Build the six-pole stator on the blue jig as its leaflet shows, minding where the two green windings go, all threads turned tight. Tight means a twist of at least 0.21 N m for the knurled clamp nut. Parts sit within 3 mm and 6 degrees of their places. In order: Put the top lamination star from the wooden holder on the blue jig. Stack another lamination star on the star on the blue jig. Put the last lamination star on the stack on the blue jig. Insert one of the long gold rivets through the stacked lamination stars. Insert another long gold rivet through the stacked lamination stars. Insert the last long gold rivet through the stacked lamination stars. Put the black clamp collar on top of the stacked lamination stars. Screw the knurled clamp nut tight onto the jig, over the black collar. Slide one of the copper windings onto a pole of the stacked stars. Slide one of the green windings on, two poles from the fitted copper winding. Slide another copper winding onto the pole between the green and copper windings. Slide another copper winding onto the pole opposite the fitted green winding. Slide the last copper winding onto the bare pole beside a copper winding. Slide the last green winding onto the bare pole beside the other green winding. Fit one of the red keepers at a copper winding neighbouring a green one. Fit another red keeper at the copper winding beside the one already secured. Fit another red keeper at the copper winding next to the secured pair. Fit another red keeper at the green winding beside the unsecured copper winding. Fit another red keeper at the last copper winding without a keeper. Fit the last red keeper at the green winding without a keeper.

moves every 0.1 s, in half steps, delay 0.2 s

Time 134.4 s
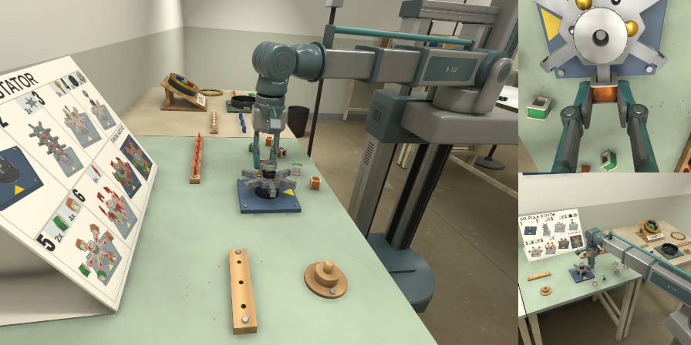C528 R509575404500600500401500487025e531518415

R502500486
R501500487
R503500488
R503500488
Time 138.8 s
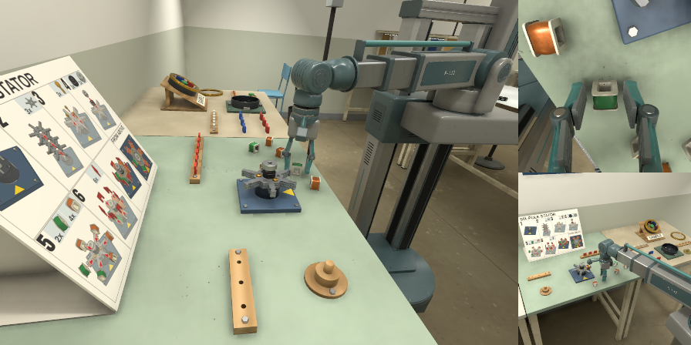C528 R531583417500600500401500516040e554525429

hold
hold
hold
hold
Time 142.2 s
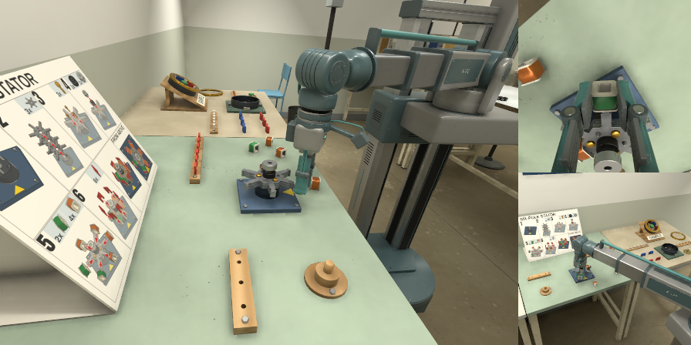C528 R529575381500600500462500408025e549518396

R487500505
R489500506
R487500505
R487500505
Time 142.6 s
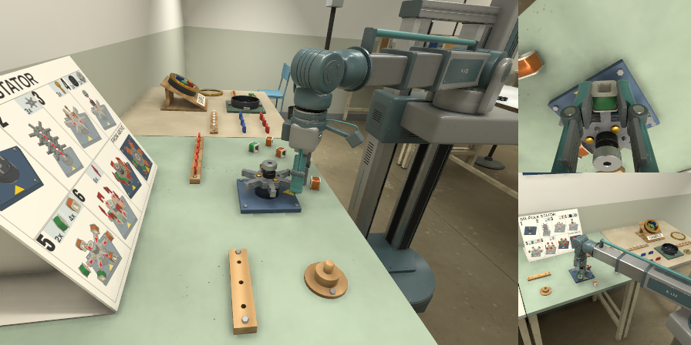C528 R527575382500600500462500408025e547518396

R487500505
R489500506
R489500506
R487498505
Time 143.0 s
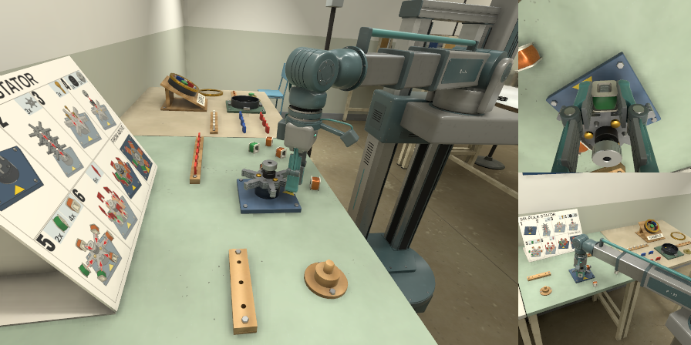C528 R524575383500600500462500408025e545518397

R487498505
R489500504
R495500502
hold
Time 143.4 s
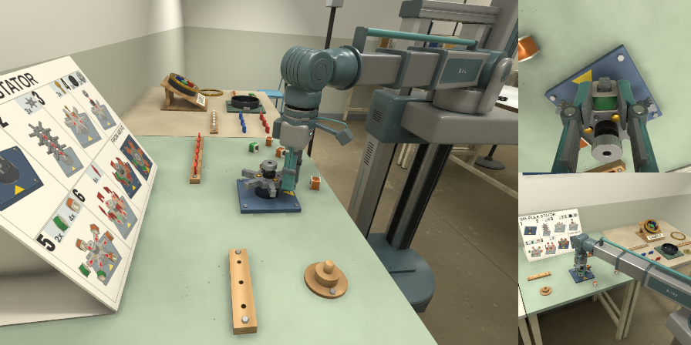C528 R522574384500600500462500408025e543518398

hold
R500500500500500500510
R500500500500500500506
hold
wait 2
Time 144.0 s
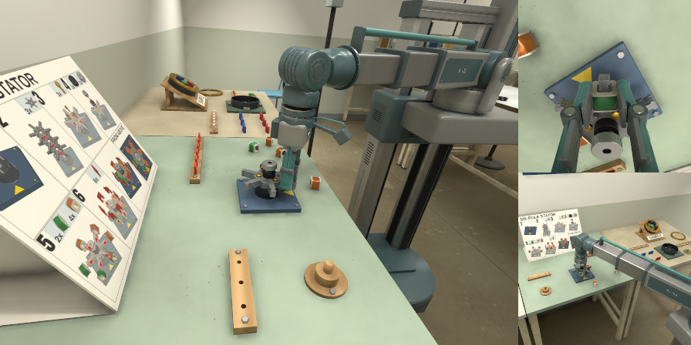C528 R522575384500600500462500408025e542518398

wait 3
R500486500
R500472500
R500454500
R503446503
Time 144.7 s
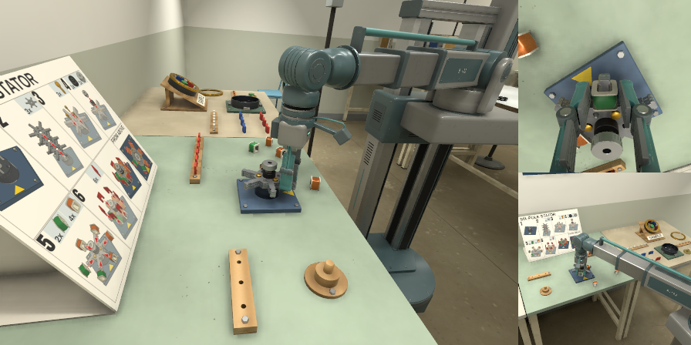C528 R521574384500600500462500408031e542518398

R516454514500492500500
R533472528500482500509
R557500550500472500500
R574520564500468500500
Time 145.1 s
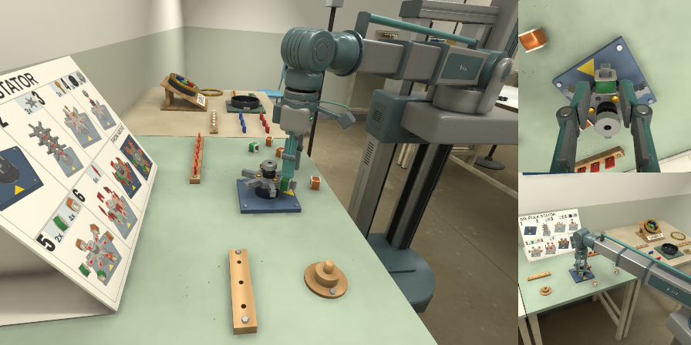C528 R522567384500600500462500408031e543511399

R581534569500464500500
R576538565500464500500
R558536550500468500500
R541528536500476500500
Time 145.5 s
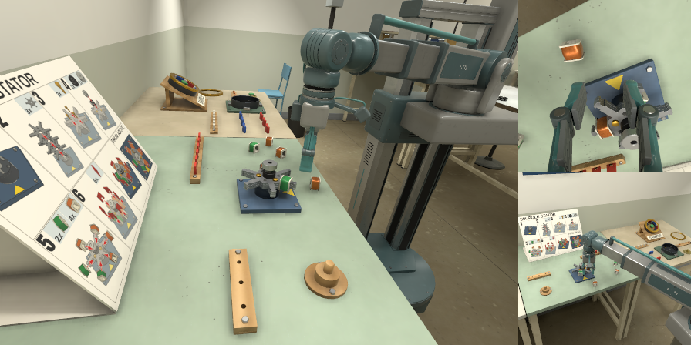C528 R533568394500600500480500402040e554512408

R522518519500486500500
hold
hold
hold
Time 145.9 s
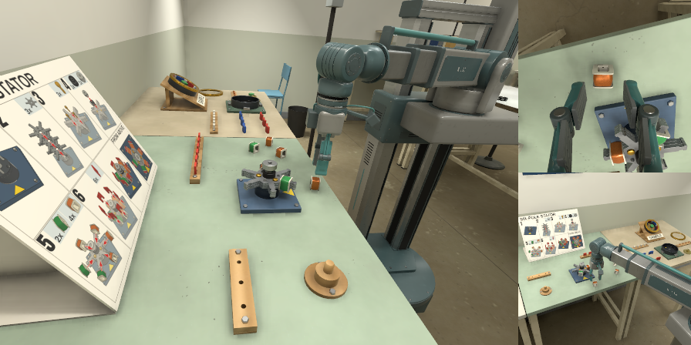C528 R542573401500600500495500400040e563517415

hold
R500512500500508500500
R500526500500514500500
R501536498500514500500
R501538498
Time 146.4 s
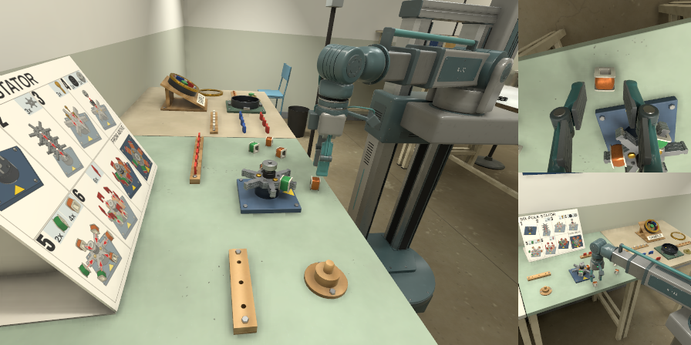C528 R542574401500600500495500400040e563517415

R500538500
R500534500
R500522500
hold
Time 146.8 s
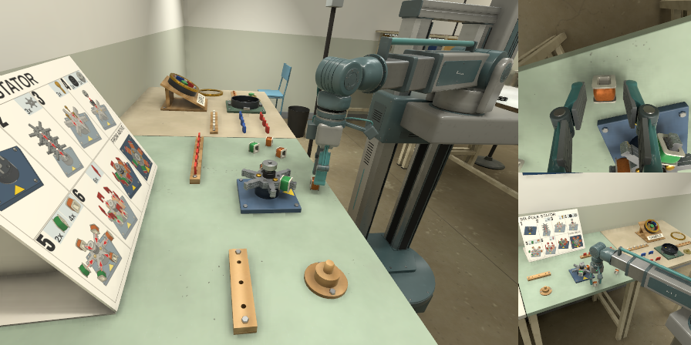C528 R542580401500600500489500401040e563523415

hold
R500500500500500500460
hold
hold
hold
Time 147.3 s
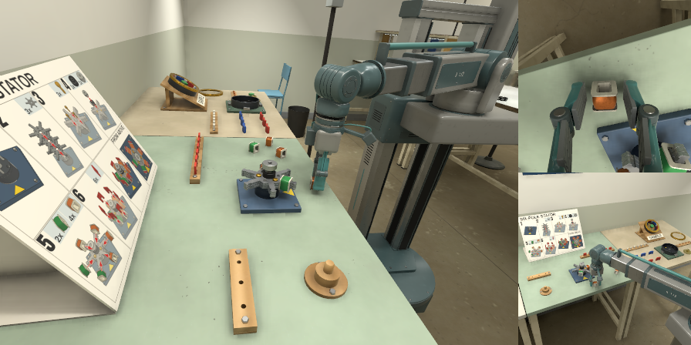C528 R542583401500600500489500401040e563525415

hold
hold
hold
hold
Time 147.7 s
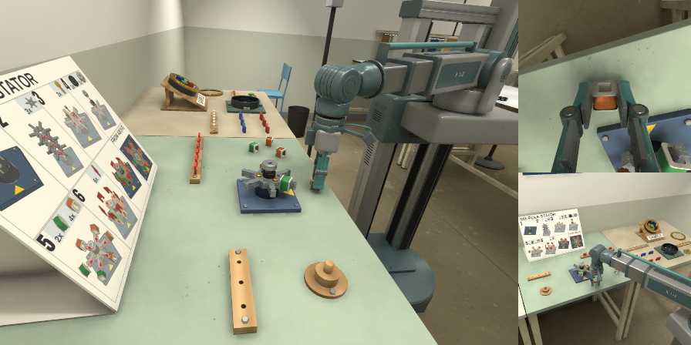C528 R542583401500600500489500401026e563525415

hold
hold
R497488501500498500500
R493474501500490500500
R479462502500466500500
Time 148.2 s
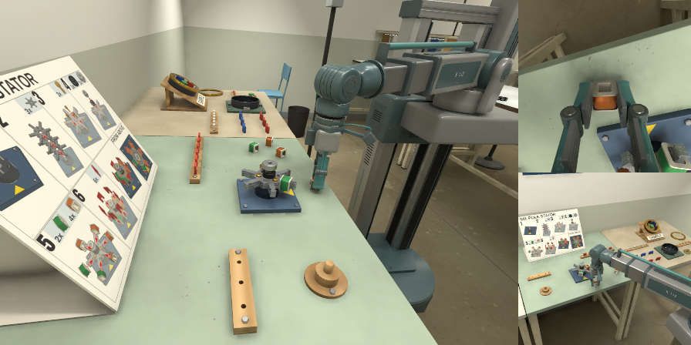C528 R542583401500600500489500401025e563525415

R462460501500440500500
R447464500500418500500
R441474500500408500500
R445486501502414501500
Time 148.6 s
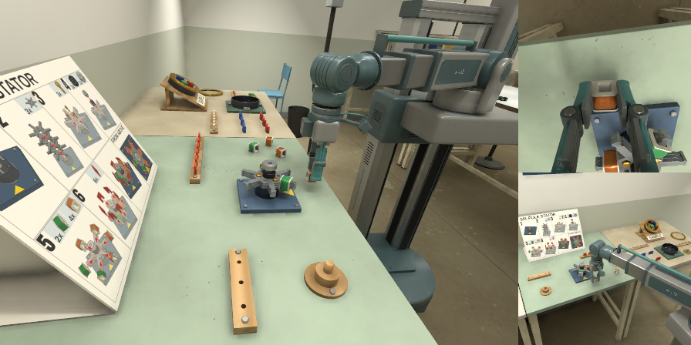C528 R538577401500600500512500401025e560521415

R453496501502430501500
R471500500500454500500
hold
hold
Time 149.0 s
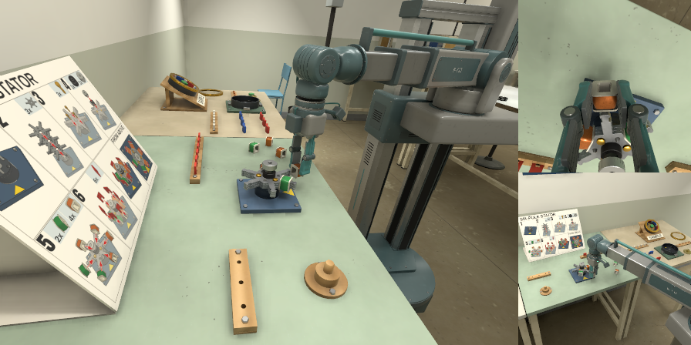C528 R529574401500600500556500417025e551518414

hold
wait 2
R496500498
R494500495
R490500493
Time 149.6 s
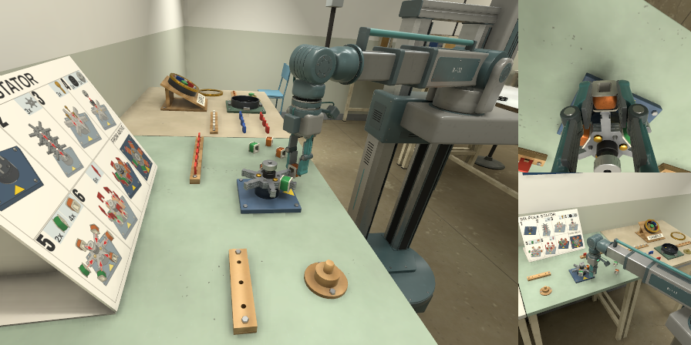C528 R528574401500600500561500421025e549518414

R491500491
R491500491
R491500491
R488500492
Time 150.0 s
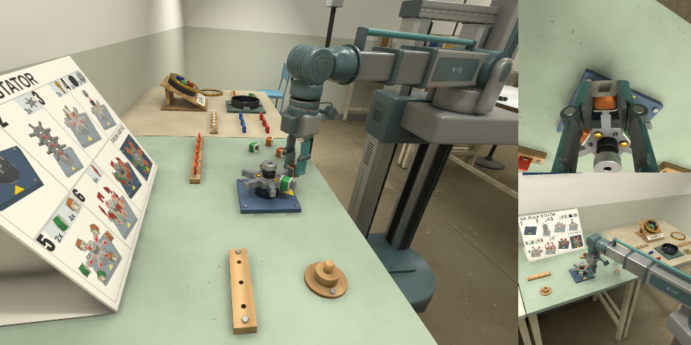C528 R527574400500600500561500421025e548518413

R488500492
R489500491
R491500491
R491500491
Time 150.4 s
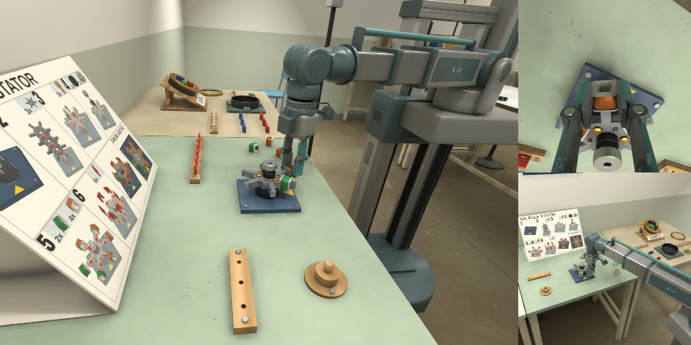C528 R525574399500600500561500421025e546518412

R490500493
R489498491
R489498491
R489500491
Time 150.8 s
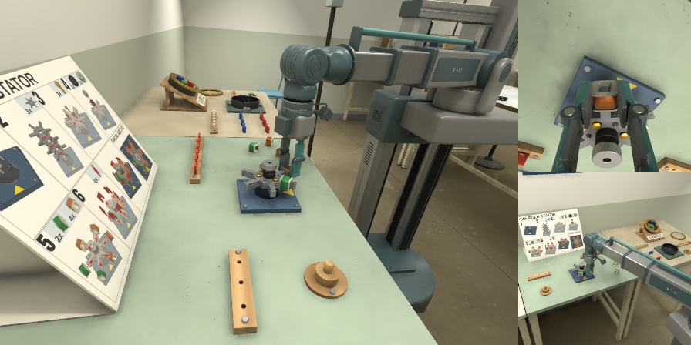C528 R523575398500600500561500421025e544518411

R490500493
R490500493
R491500491
R492500494
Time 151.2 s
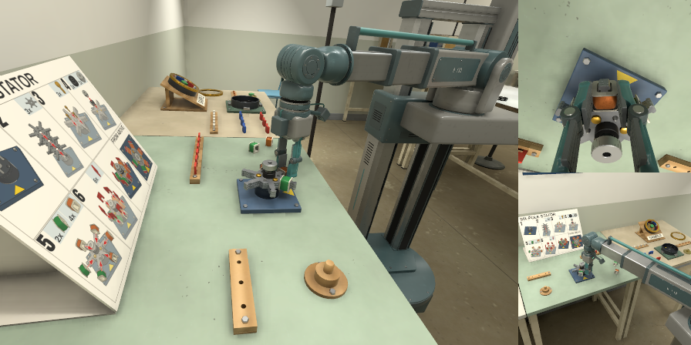C528 R521574396500600500561500421025e542518409

hold
hold
R498500499500500500510
R498500499500500500506
hold
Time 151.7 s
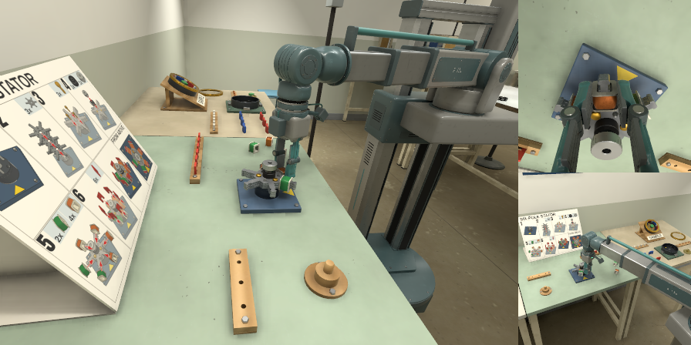C528 R520574395500600500561500421025e541518408

hold
hold
hold
R500486500
R502470501
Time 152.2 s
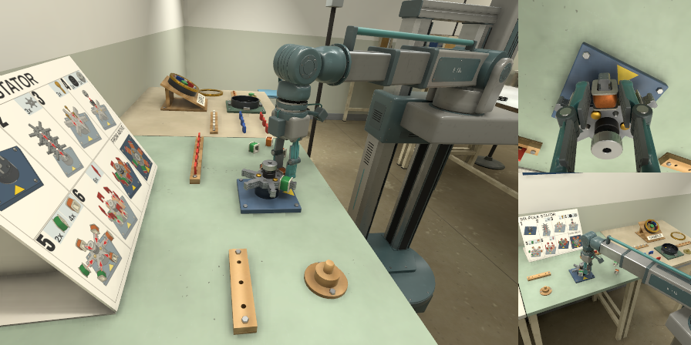C528 R520574395500600500561500421031e541518408

R502454501
R500448504500502500500
R502456521500516500500
R502470545500532500509
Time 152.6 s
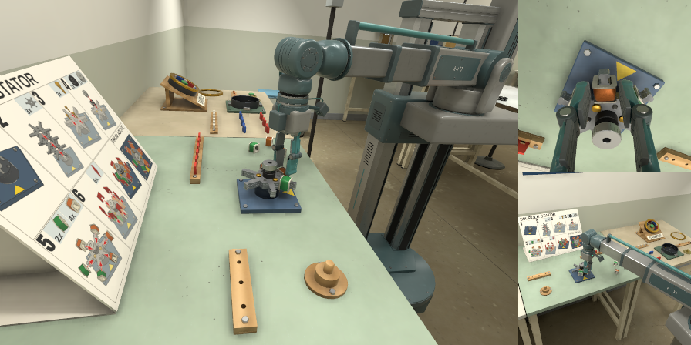C528 R520570395500600500561500421031e541514408

R502490578500556500500
R502504602500576500500
R504516618500590500500
R505522625500598500500
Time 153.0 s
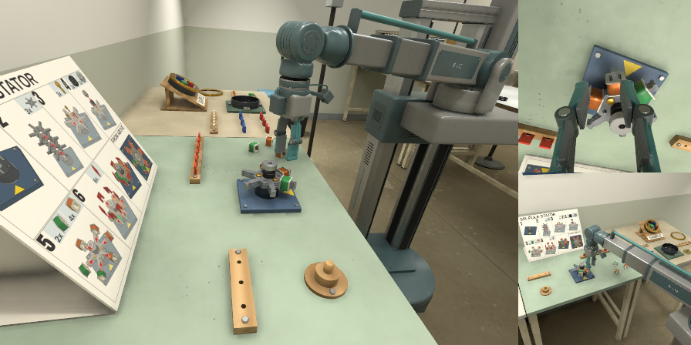C528 R520564402500600500547500412038e542509414

R504526627502600501500
R504528627502600501500
R505528621503598499500
R504526609500592500500
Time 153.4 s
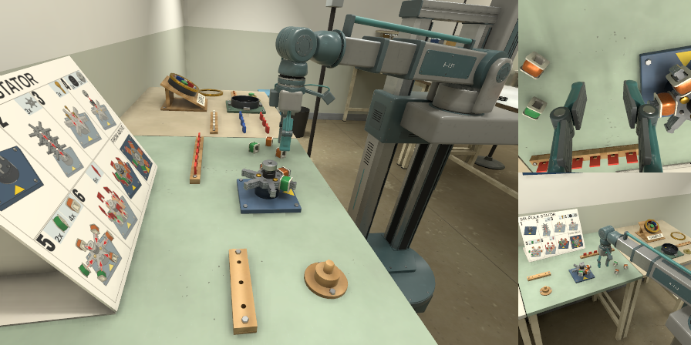C528 R521568422500600499493499400040e544512433

R503520585500574500500
R502514560500552500500
R502508534502528501500
hold
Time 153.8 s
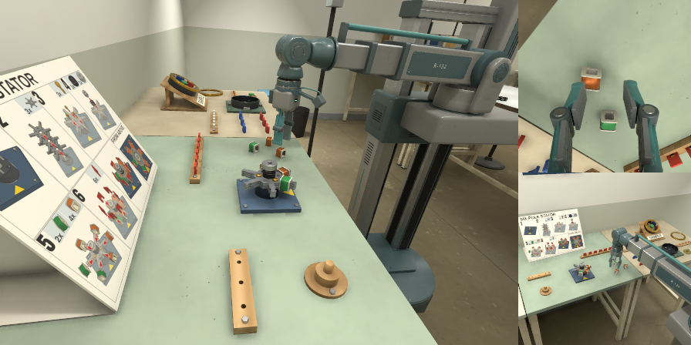C528 R522572442500600499443499418040e546516449

R500502504
hold
hold
R498512499
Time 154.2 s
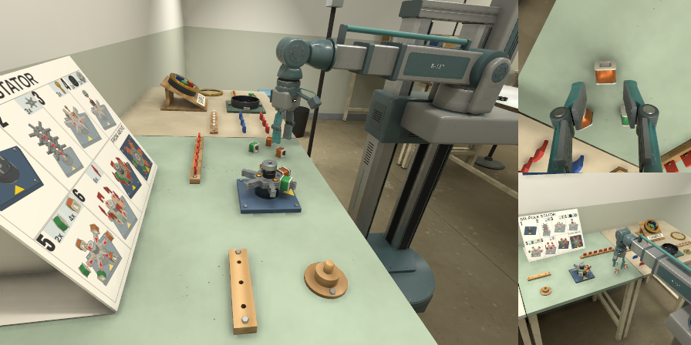C528 R522573446500600500433500426040e547517452

R498524499
R498536499
R498540499
R500538500
R500534500
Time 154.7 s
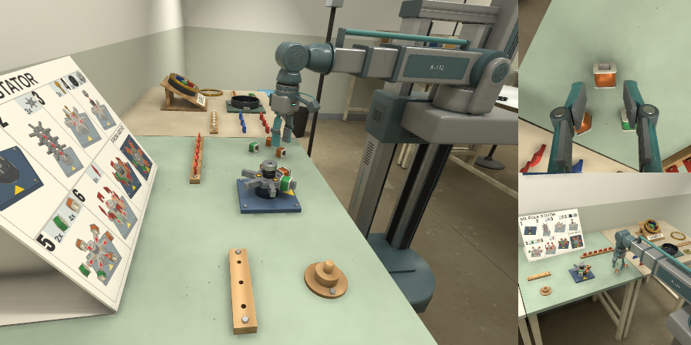C528 R522577446500600500433500426040e546520452

R500522500
hold
hold
R500500500500500500460
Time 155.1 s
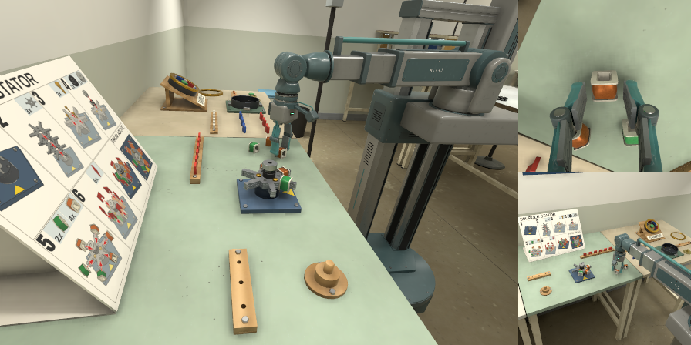C528 R522582446500600500433500426040e546525452

hold
hold
hold
hold
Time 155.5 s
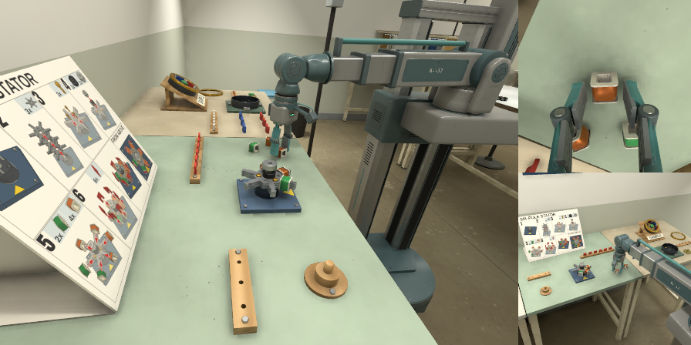C528 R522583446500600500433500426038e546525452

hold
hold
hold
R499486497
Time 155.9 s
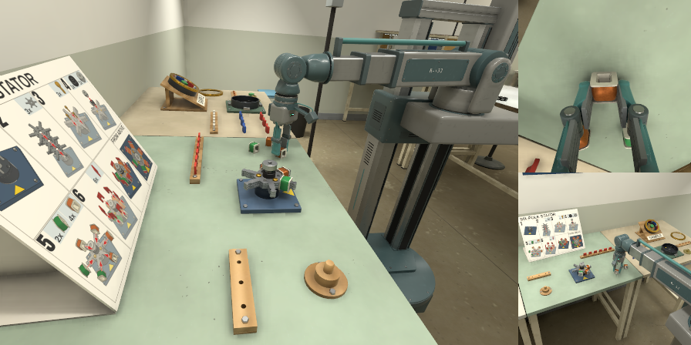C528 R522583446500600500433500426025e546525452

R493470492
R473456472500496500500
R451454447500490500500
R430460422501484498500
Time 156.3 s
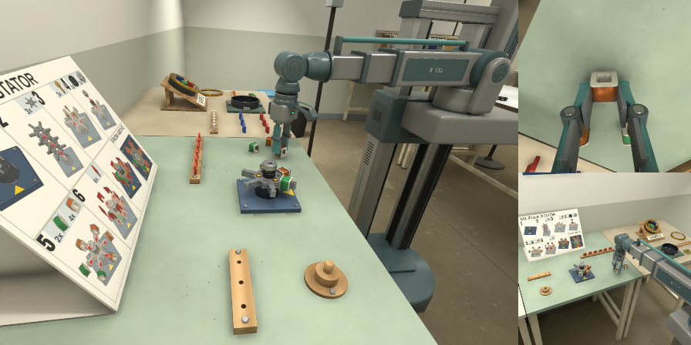C528 R522582446500600500433500426025e546523452

R417472408501480498500
R411482396500478500500
R411490390498478499500
R416496385497476501500
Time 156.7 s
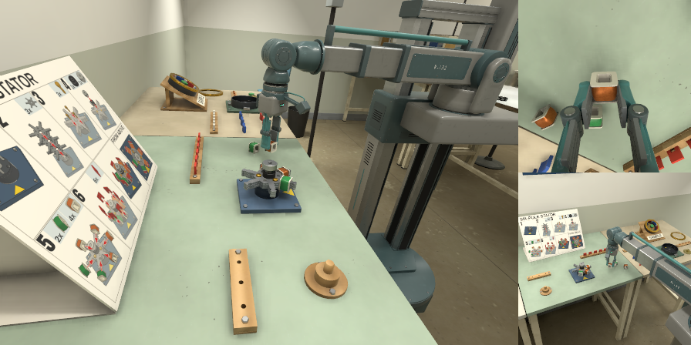C528 R511574434500600501439501421025e535518442

R424500382497476501500
R437504382499476502500
R454508387500478500500
R476510408500482500500
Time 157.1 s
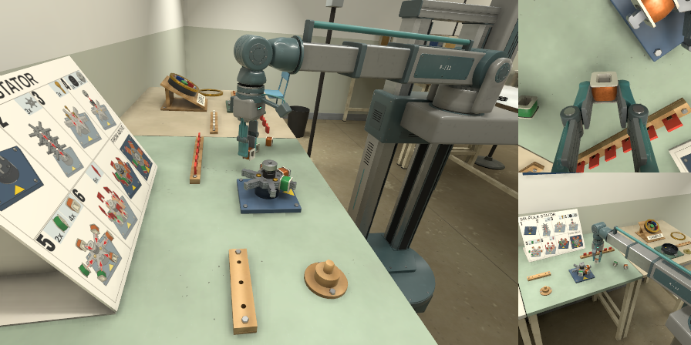C528 R496573415500600500451500413025e519516425

R495508434
R503504464499494502500
hold
hold
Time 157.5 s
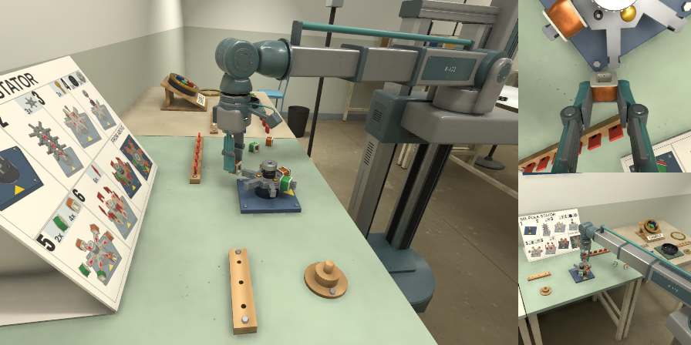C528 R490574399500600500461501408025e513518409

hold
R500500500
R503500499
R506500496
R511500496
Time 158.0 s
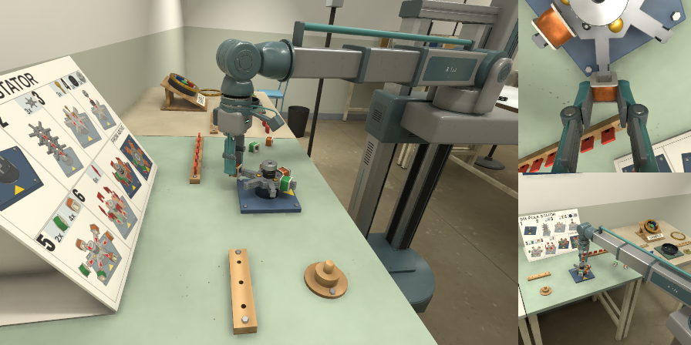C528 R491574397499600500462500408025e513518408

R513500495
R512500497
R513500495
R511500494
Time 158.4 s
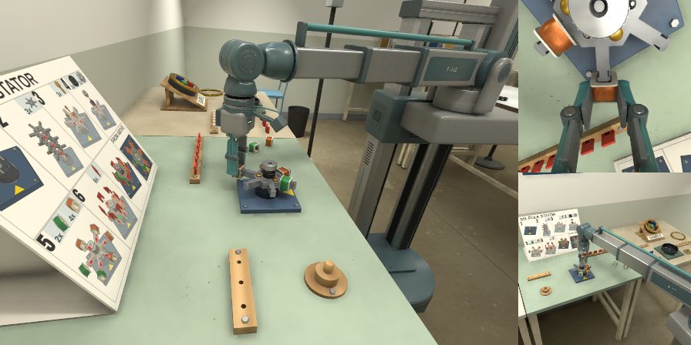C528 R493574396499600500462500408025e515518407

R511500494
R513500495
R513500495
R513500495
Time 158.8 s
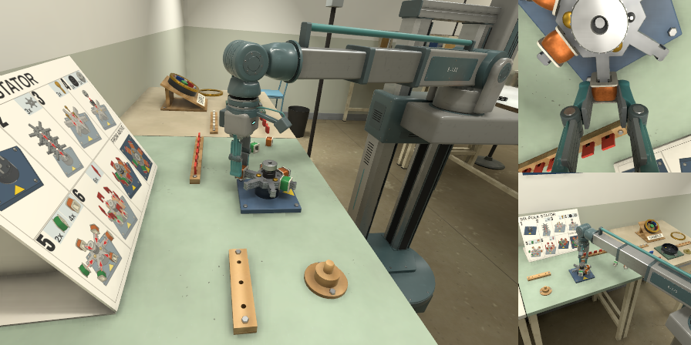C528 R494575395499600500462500408025e517518406

R513498495
R513498495
R513500495
R511500494
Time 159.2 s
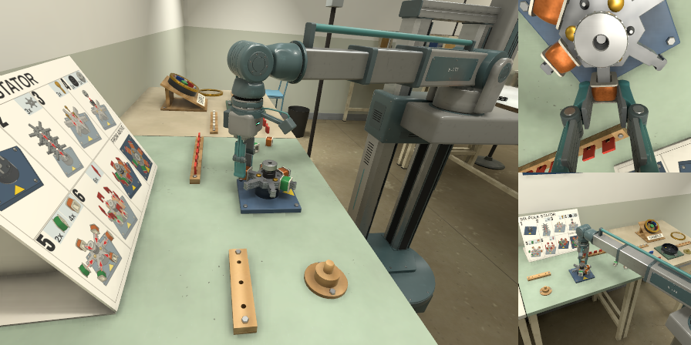C528 R497575394499600500462500408025e519518406

R511500494
R511500494
R512500497
hold
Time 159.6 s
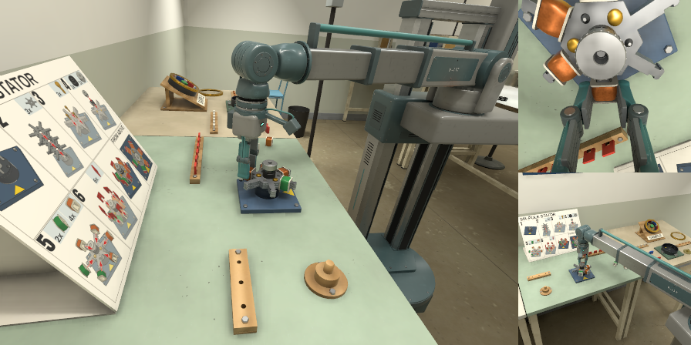C528 R499574393499600500462500408025e521518405

R504500500
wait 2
R501500498498500499510
R501500498498500499506
hold
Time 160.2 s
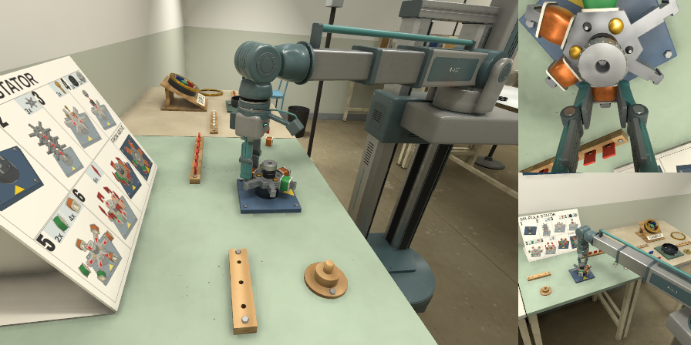C528 R500575393499600500462500408025e522518405

hold
hold
hold
R500486500
R500470500
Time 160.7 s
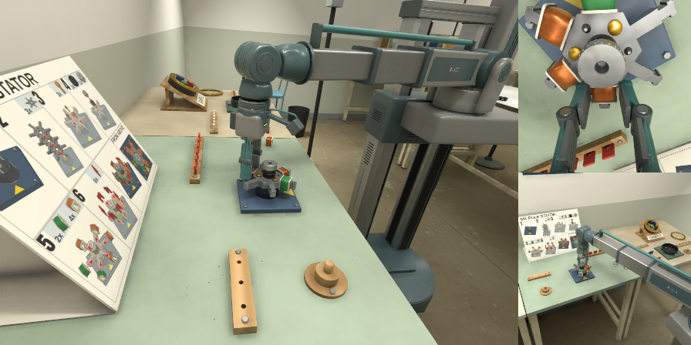C528 R500575393500600499462499408031e522518405

R501452503
R501442507
R506446527501498498500
R507456552501494498509
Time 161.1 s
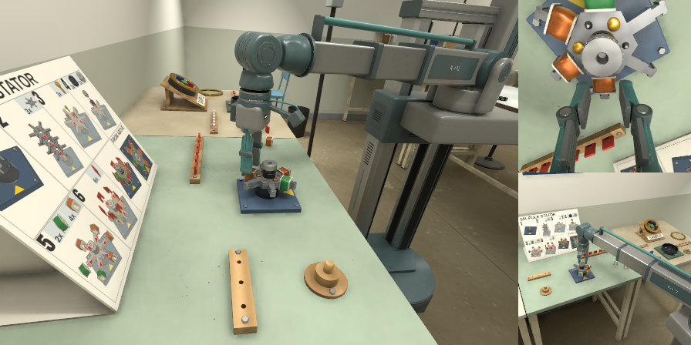C528 R500569393500600499462499408031e522514405

R515476584500490500500
R518492607500488500500
R522506622502484501500
R522514626502482501500
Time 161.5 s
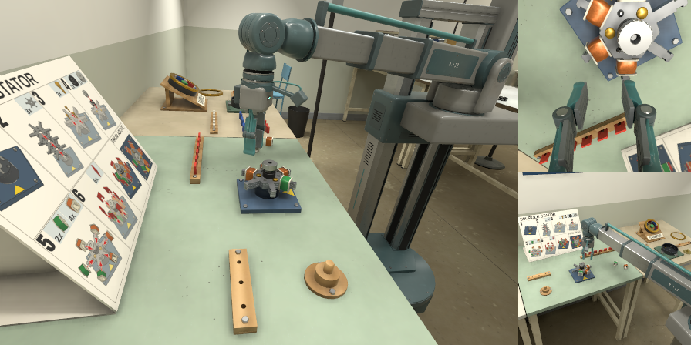C528 R502562402500600499465499406040e524508412

R522520626500480500500
R522524626500480500500
R522526626500482500500
R522526626502482501500
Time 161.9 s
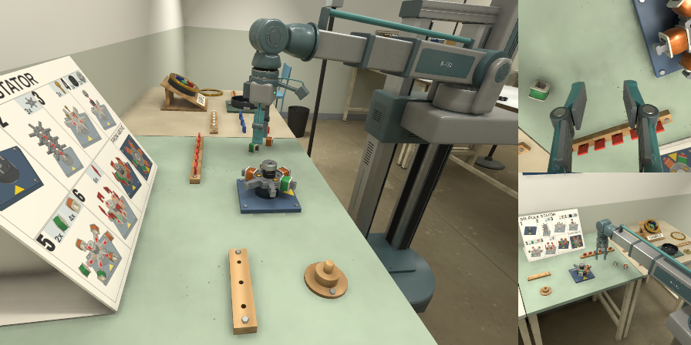C528 R506565424500600499476499403040e529509430

R522526626502482501500
R521526624503480499500
R520524616501482498500
R518520607500484500500
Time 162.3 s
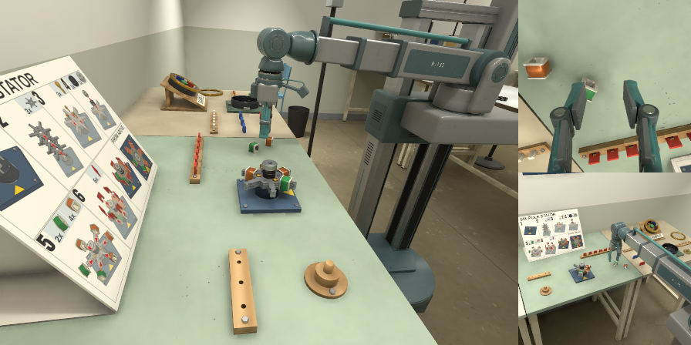C528 R510569446500600499486499401040e534513450

R514516585502488501500
R510512560502492501500
R507506534
hold
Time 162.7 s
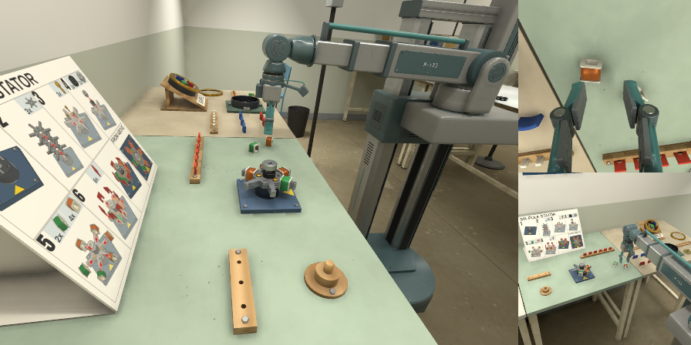C528 R513573463500600499495499400040e537516466

hold
hold
hold
R497514501500518500500
R497526501500532500500
